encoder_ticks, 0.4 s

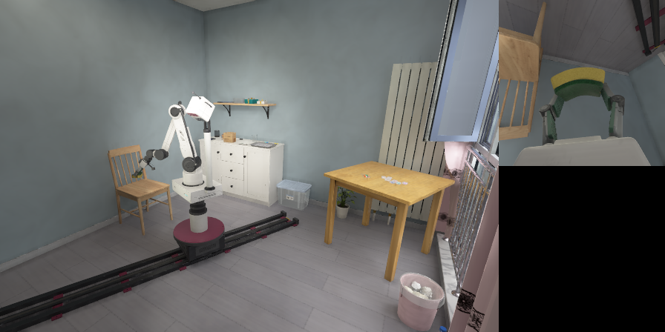R joints 52 13 154 9 51 -16, 387 -402 776, 49 -42 -77, 64 77 -2, 71. Torso joints 127. Base. Camera 951 1947 1507, -60 -75 -29, -78 62 0
2637,2193,3800,2153,2628,1866,71,127,0,0,2048

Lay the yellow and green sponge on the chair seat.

2749,2284,3814,2144,2615,1881,70,127,0,0,2048
